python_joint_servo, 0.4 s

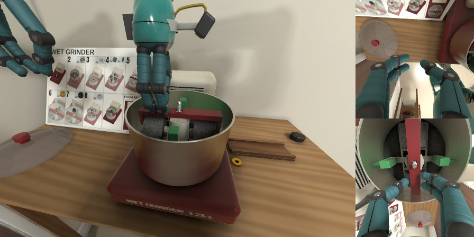R joints 103 33 -79 98 -86 85 96, 416 18 181, -2 -1 -100, -98 19 1, 25, tips 0 -21 145, 12 21 147, -12 21 147. L joints 89 75 -63 112 -82 93 -44, 438 243 243, 1 0 -100, -21 -98 0, 22, tips 0 20 146, 12 -19 147, -12 -19 146. Torso joints 466. Base. Head -2 32. Camera 197 -4 276, 85 -4 -53, -4 -100 0
right.servo_j([1.792, 0.584, -1.373, 1.703, -1.496, 1.486, 1.678])
right.gripper.move(0.025)
right.move_thumb(0.000, -0.021, 0.145)
right.move_index(0.012, 0.021, 0.147)
right.move_middle(-0.012, 0.021, 0.147)
left.servo_j([1.560, 1.303, -1.106, 1.955, -1.429, 1.621, -0.766])
left.gripper.move(0.022)
left.move_thumb(0.000, 0.020, 0.146)
left.move_index(0.012, -0.019, 0.147)
left.move_middle(-0.012, -0.019, 0.146)
torso.move(0.466)
base.move(0.000, 0.000, 0.000)
head.move(-0.042, 0.559)

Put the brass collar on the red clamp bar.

right.servo_j([1.807, 0.804, -1.300, 1.854, -1.399, 1.519, 1.453])
right.gripper.move(0.028)
right.move_thumb(0.000, -0.023, 0.145)
right.move_index(0.012, 0.023, 0.147)
right.move_middle(-0.012, 0.023, 0.147)
left.servo_j([1.562, 1.303, -1.105, 1.956, -1.428, 1.622, -0.764])
left.move_thumb(0.000, 0.021, 0.145)
left.move_middle(-0.012, -0.019, 0.147)
